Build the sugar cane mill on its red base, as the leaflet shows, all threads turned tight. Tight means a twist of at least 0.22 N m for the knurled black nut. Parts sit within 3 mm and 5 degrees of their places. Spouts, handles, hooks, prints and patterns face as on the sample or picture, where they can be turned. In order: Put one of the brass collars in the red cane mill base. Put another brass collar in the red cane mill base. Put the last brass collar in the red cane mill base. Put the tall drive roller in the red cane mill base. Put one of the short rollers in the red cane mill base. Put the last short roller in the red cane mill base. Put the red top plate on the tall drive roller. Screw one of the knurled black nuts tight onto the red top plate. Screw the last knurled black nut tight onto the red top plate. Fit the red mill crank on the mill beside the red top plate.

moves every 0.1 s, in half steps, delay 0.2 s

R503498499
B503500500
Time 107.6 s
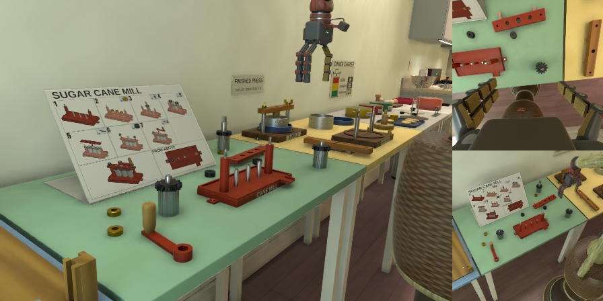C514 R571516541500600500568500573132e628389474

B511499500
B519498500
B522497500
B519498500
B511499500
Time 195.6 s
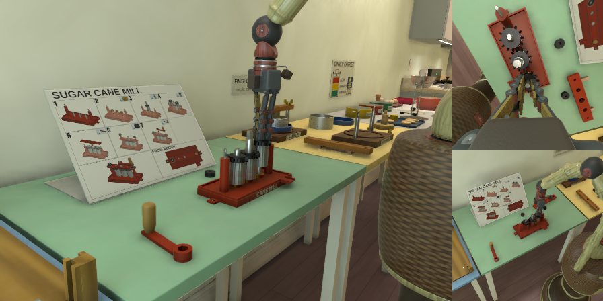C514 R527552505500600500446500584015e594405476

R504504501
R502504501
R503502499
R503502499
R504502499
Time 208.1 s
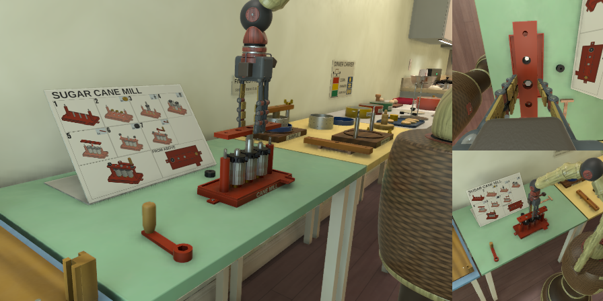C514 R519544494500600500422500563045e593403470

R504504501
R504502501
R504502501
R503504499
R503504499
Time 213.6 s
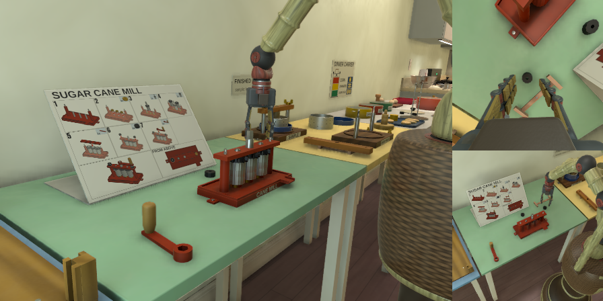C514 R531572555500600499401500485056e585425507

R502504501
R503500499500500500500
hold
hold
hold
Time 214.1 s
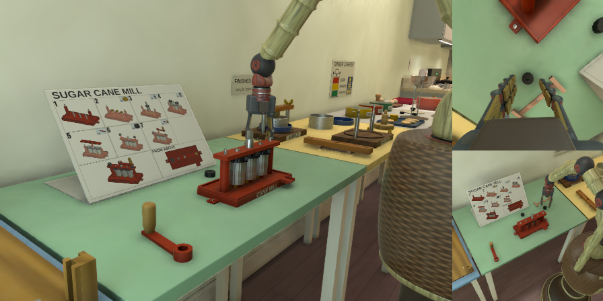C514 R531574555500600500401500484056e584427508

hold
hold
hold
hold
R504502501500500500490
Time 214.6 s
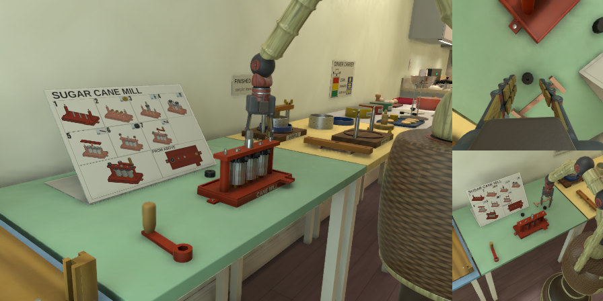C514 R531574555500600500401500484056e584427508

R504510501
R503520499
R503528499
R503528499
R504524499
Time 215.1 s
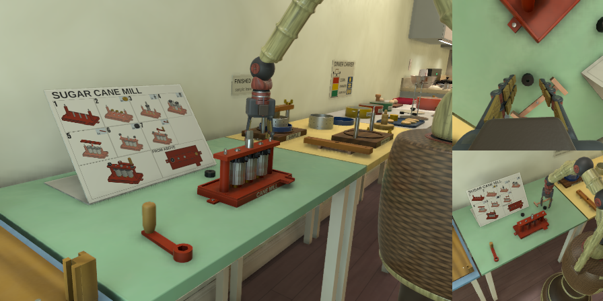C514 R531578555501600500401501484055e582429509

R504516499
R504506501
R502498501
hold
hold
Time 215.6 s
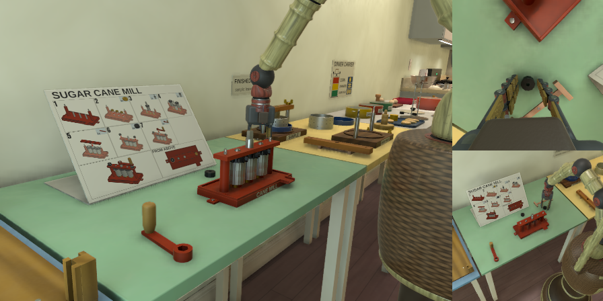C514 R531583555500600500401500484046e581432510

R503496499500500500475
hold
hold
hold
hold
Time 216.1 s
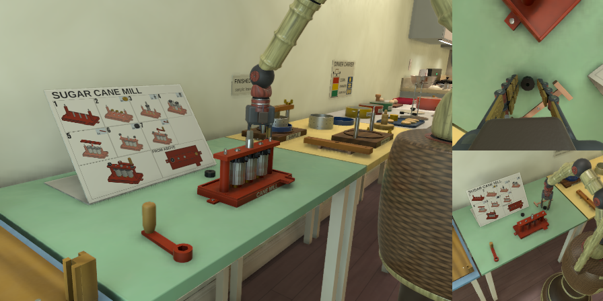C514 R531583555501600500401501484045e581432510

hold
hold
R504498501
hold
hold
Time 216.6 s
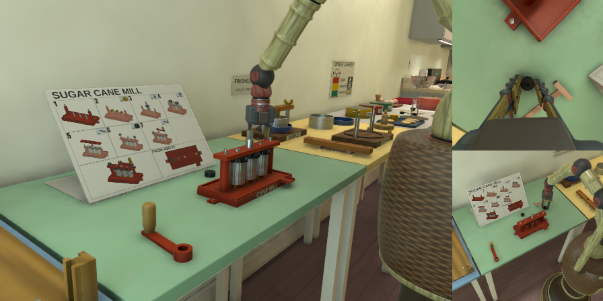C514 R531583555501600500401501484031e581432510

hold
hold
R503492499
R503484499
R503464497
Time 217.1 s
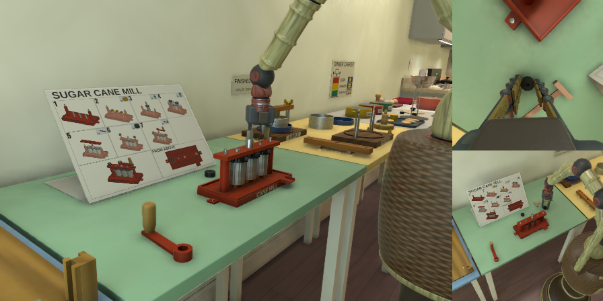C514 R531583555501600500401501484031e581432510

R504438493500496500500
R505416485500490500500
R507404473500486500500
R509404459500482500500
R512408445498478499500
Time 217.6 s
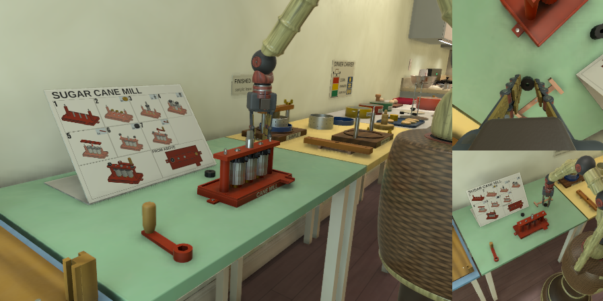C514 R532566552500600500402500479031e587421504

R514418433498472499500
R515428423498468499500
R517442415498466499500
R519454410498466499500
R519468410498464499500
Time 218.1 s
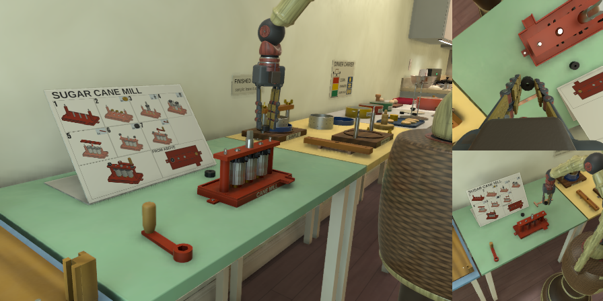C514 R535546534500600501411500455031e598405488

R517482415498464499500
R515498429498468499500
R513510449498474499500
R508514471498480499500
R504508489498488499500
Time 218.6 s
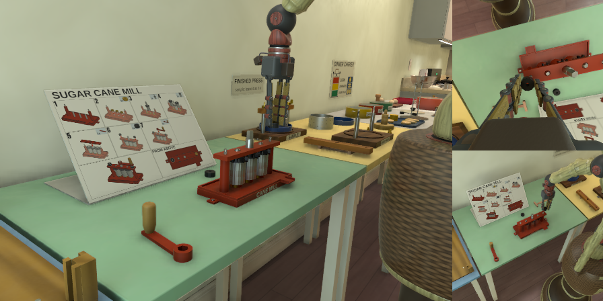C514 R538543514500600501428500431031e604400477

R503502497
hold
hold
hold
hold
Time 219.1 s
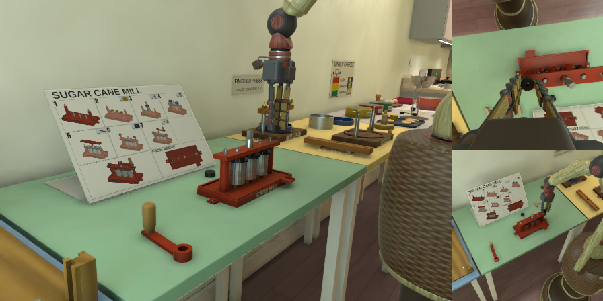C514 R538545512500600500432500427031e603400477

hold
hold
hold
hold
R504498501
